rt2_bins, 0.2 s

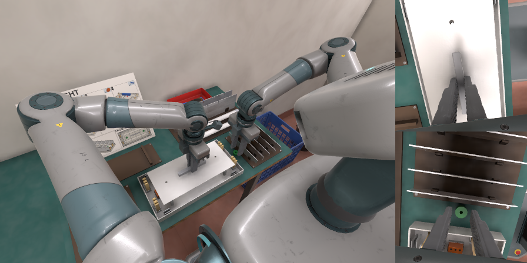R 428 -224 34, 0 0 -100, -100 -3 0, 35. L 420 4 78, 0 0 -100, -100 -4 0, 13. Base. Camera 54 221 734, 57 -37 -73, -51 -86 3

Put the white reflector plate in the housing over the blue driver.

0 128 128 128 128 128 128 185 128 128 127 128 128 128 243 128 128 128
